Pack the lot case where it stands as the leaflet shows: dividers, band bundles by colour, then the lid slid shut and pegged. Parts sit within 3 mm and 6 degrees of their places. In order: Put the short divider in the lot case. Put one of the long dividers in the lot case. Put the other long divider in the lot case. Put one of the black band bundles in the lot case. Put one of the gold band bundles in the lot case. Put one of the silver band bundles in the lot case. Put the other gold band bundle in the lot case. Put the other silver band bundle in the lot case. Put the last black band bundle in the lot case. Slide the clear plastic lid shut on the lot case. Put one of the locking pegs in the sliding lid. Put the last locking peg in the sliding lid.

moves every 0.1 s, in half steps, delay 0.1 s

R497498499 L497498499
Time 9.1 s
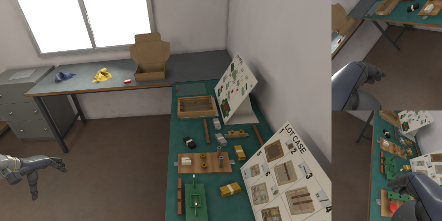C534 R453632298499600500545500589096t515488623i521606624m504606625r487607622l472604602e431635222 L385637363500600500455500411096t515512623i521394624m504394625r487393622l472396602e344640295

R497494499 L497494499
R497484499e500486500 L497484499e500486500
R497470499e498472501 L497470499e499470498
R497456499e500460500 L497458499e500458500
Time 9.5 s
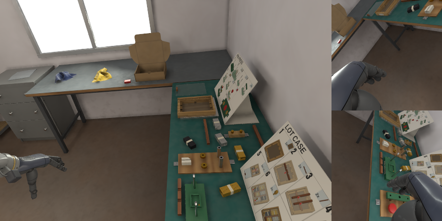C534 R454628298499600500545500589096t515488623i521606624m504606625r487607622l472604602e432632222 L385633363500600500455500411096t515512623i521394624m504394625r487393622l472396602e345637295

R495446498e504452503 L495450498e504454503
R497448499e504452503 L496448500e504454503
R497452499e503456501 L497452499e503454501
R497460499e499462498 L497460499e500460500
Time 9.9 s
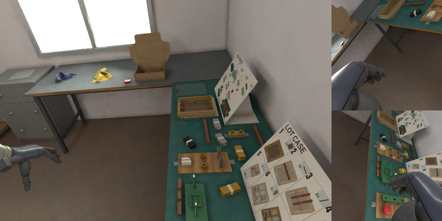C534 R453617298499600500545500589096t515488623i521606624m504606625r487607622l472604602e432621222 L385622363500600500455500411096t515512623i521394624m504394625r487393622l472396602e345626295

R497462499e497464499 L497462499e500462500
R497458499e500462500 L497458499e500460500
R497458499e500460500 L497458499e500460500
R497458499e500460500 L497458499e500460500
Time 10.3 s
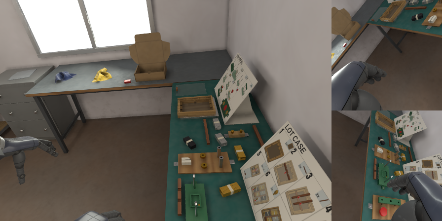C534 R453609298499600500545500589096t515488623i521606624m504606625r487607622l472604602e432613222 L385614363500600500455500411096t515512623i521394624m504394625r487393622l472396602e345618295

R496460497e498462501 L497460499e500460500
R495460498e497462499 L497462499e500462500
R496468500e495468498 L497470499e496468497
R497480499e495480498 L495482498e495478498
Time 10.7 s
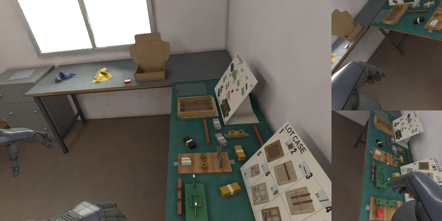C534 R453601298499600500545500589096t515488623i521606624m504606625r487607622l472604602e432604222 L385606363500600500455500411096t515512623i521394624m504394625r487393622l472396602e345610295

hold
L497498499
hold
hold
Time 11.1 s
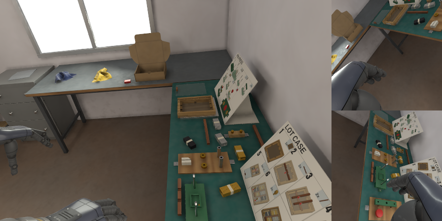C534 R453600298499600500545500589096t515488623i521606624m504606625r487607622l472604602e431604222 L385605363500600500455500411096t515512623i521394624m504394625r487393622l472396602e344609295

hold
B501501499
B504503495
B509507490
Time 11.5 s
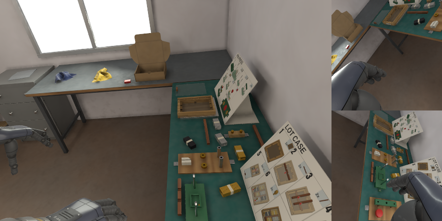C534 R453600298499600500545500589096t515488623i521606624m504606625r487607622l472604602e431604222 L386605363500600500454500411096t515512623i521394624m504394625r487393622l472396602e344609296

B514511485
B519514481
B524517476
B529520471
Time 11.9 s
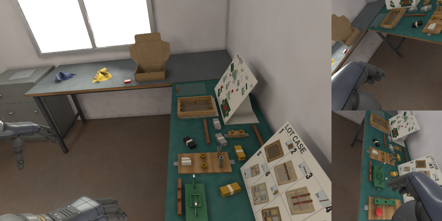C534 R453600300499600500550500586096t515488623i521606624m504606625r487607622l472604602e427603226 L389605369500600500450500414096t515512623i521394624m504394625r487393622l472396602e345609304

B533523466
B536526462
B540528458
B544530455
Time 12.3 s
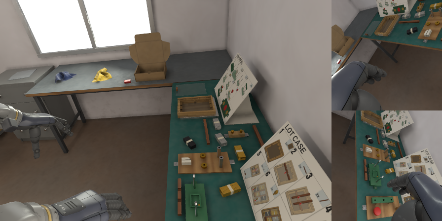C534 R455600303499600500560500580096t515488623i521606624m504606625r487607622l472604602e420603232 L399605379500600500440500420096t515512623i521394624m504394625r487393622l472396602e347609319

B548533452
B551535448
B553536445
B555538444
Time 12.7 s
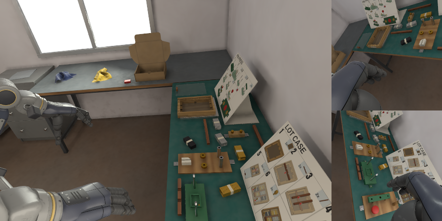C534 R456600308499600500572500570096t515488623i521606624m504606625r487607622l472604602e411604243 L413605392500600500428500430096t515512623i521394624m504394625r487393622l472396602e352609341

B557539442
B559539440
B560540439
B560541438
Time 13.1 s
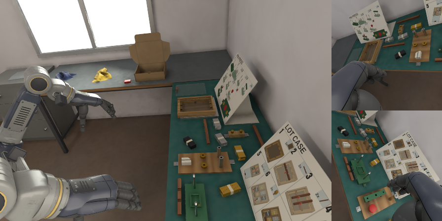C534 R459600313500600500583500556096t515488623i521606624m504606625r487607622l472604602e403604257 L432605403500600500417500445096t515512623i521394624m504394625r487393622l472396602e363609364

B561541438
B561541439
B560540439
R498500501 B558539440
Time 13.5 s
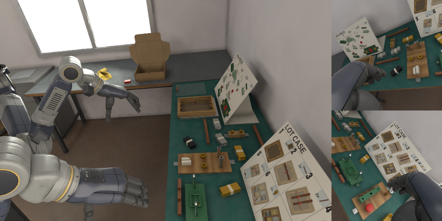C534 R463600317500600500592500539096t515488623i521606624m504606625r487607622l472604602e397604273 L454605411500600500408500461096t515512623i521394624m504394625r487393622l472396602e378609385

B557538442
B555538444
B553536446
B550534449
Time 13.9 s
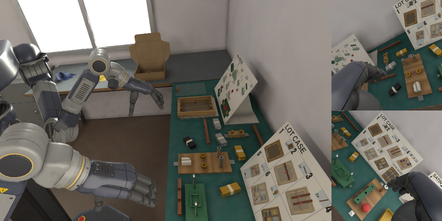C534 R468600320500600501597500522096t515488623i521606624m504606625r487607622l472604602e395604288 L474605414500600500403500478096t515512623i521394624m504394625r487393622l472396602e395609402

B547533452
B544531455
B540528458
B536525462
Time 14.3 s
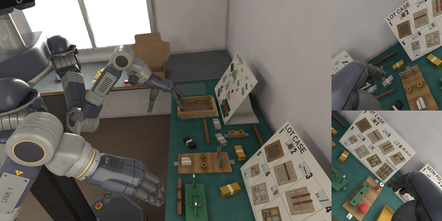C534 R472600322500600500600500509096t515488623i521606624m504606625r487607622l472604602e395604301 L491605415500600500400500491096t515512623i521394624m504394625r487393622l472396602e411609413

B532522467
B528520472
B523517476
B518513481
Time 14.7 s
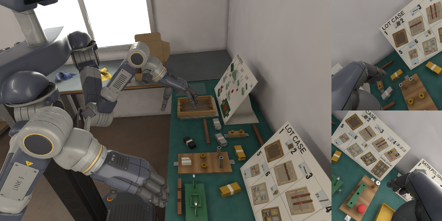C534 R474600323500600501600500500096t515488623i521606624m504606625r487607622l472604602e396604309 L502605413500600500400500501096t515512623i521394624m504394625r487393622l472396602e422609419

B513510486
B509507491
B504503495
hold
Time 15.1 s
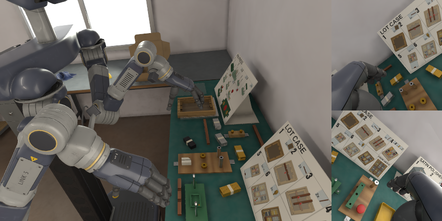C534 R475600324500600501600500496096t515488623i521606624m504606625r487607622l472604602e396604312 L506605413500600500400500504096t515512623i521394624m504394625r487393622l472396602e426609421

hold
hold
hold
L500500504
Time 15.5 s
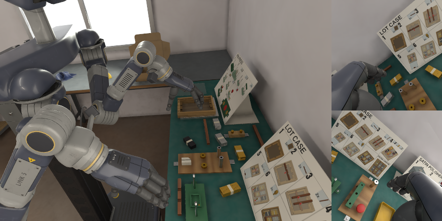C534 R475600323500600501600500496096t515488623i521606624m504606625r487607622l472604602e396604311 L505605412500600500400500504096t515512623i521394624m504394625r487393622l472396602e426609421

hold
hold
hold
hold
Li501500500r500505501
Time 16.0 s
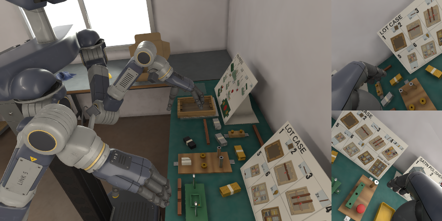C534 R475600323500600501600500497096t515488623i521606624m504606625r487607622l472604602e396604311 L505605412500600500400500504096t515512623i521394624m504394625r487393622l472396602e426609421

Lm501500500r500528499l501515506
Li502500500m502500500r501560477l505546502
Lr502557452l507562477
Lr505531449l506545454
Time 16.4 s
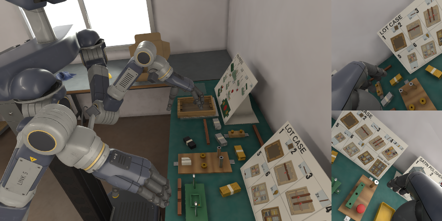C534 R475600323500600501600500496096t515488623i521606624m504606625r487607622l472604602e396604311 L505605413500600500400500504096t515512623i523395624m505394625r486444609l473431608e426609421

Lr502506470l504516459
Lr500500490l501501482
hold
Lr500500499l501500498
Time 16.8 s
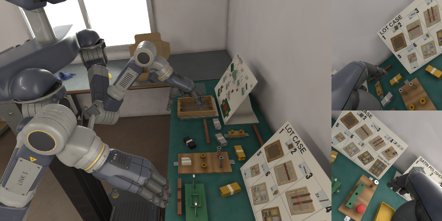C534 R475600323500600501600500496096t515488623i521606624m504606625r487607622l472604602e396604311 L505605412500600500400500504096t515512623i523394624m506394625r490460567l479462563e426609421

Ri501500500r500495501 Lr500500499
Rm501500500r500472499l501485506
Ri502500500m502500500r501440477l505454502
Rr502443452l507438477 Ll500499499
Rr506469449l506455454
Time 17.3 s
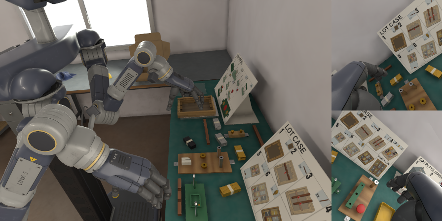C534 R475600323500600501600500496096t515488623i523605624m505606625r485556609l472569608e396604311 L505605412500600500400500504096t515512623i523394624m506394625r490460566l479462561e426609421

Rr502493473l504484459
hold
Rr500501496l501500495
Rl501500498 L496508500t500494501i500510501m500507500
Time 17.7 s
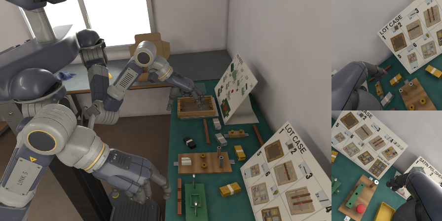C534 R475600323500600501600500496096t515488623i523606624m506606625r491539570l478539561e396604311 L505605413500600500400500504096t515512623i523394624m506394625r490460566l479461560e426609421

L489530492496500500500t500488501i500515501m500512500
L481554485493500499500t500488501i501513500m500512500
L474574478490500499500t500487500i501511500m500512500
L470586473490500499500t500488500i500505500m500512500
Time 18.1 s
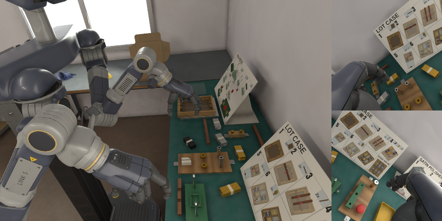C534 R475600323500600501600500496096t515488623i523606624m506606625r491540566l479539560e396604311 L503614410500600497400500504076t515500624i524410625m506406625r490460566l479461560e420617425

L469590472489500497500t500494500i500505500m500505500
L470592473487498498500t500495500i500504500m500505500e448554546
L470592473488498499500t500496500i500503500m500502500r500500499e452548546
L469590472488500499500t500499500e460546551
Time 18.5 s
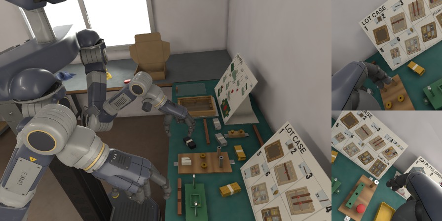C534 R475600323500600501600500496096t515488623i523606624m506606625r491540566l479539560e396604311 L497634403501599488400502503059t515490624i524417625m506416625r490460566l479461560e409629435

L470592473488500499500t500496500i500503500m500502500e465544558
L470592473487500498500t499500500i500501500e471538559
L472592474487500498500t499500500
L474590478490500499500t500501500i500499500
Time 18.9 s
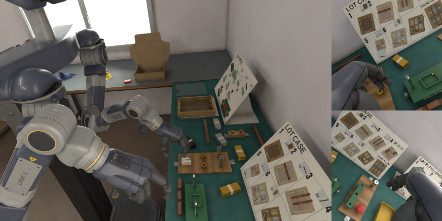C534 R475600323500600501600500497096t515488623i523606624m506606625r491540566l479539560e396604311 L491654396502598480400503503054t515488624i524419625m506418625r490460566l479461560e402638448

L481588485490500499500i500499500e498530560
L488578491490500499500e507526555
L495558498493500499500e506514536
L496536500
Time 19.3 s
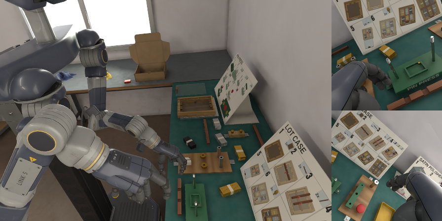C534 R475600323500600501600500496096t515488623i523606624m506606625r491540566l479539560e396604311 L487673392503596473400504503055t515488624i524418625m506418625r490460566l479461560e402643459

L496516502
hold
hold
hold
